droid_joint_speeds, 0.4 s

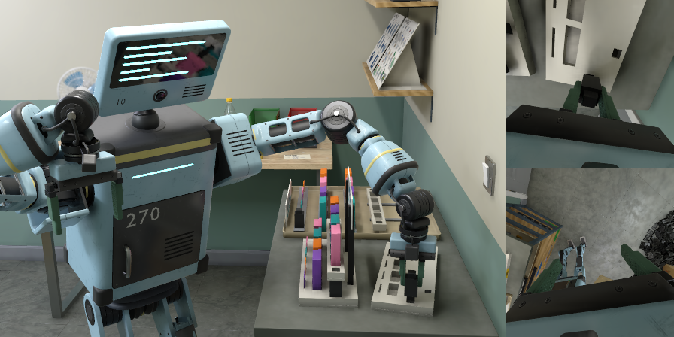R joints 134 56 -84 106 116 -115 56, 380 -299 410, 0 -1 -100, 0 -100 1, 110. L joints -49 135 22 74 -51 54 -49, 516 484 83, 0 1 -100, 81 59 0, 31. Torso joints 490. Base. Camera 1472 -706 833, -78 56 -28, 60 80 -3

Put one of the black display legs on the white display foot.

[0.00, 0.00, 0.00, 0.00, 0.00, 0.00, 0.00, 0.00, -0.06, 0.00, 0.01, -0.02, 0.00, -0.04, 0.00, 0.99, 0.000, 0.000, 0.000, 0.000]
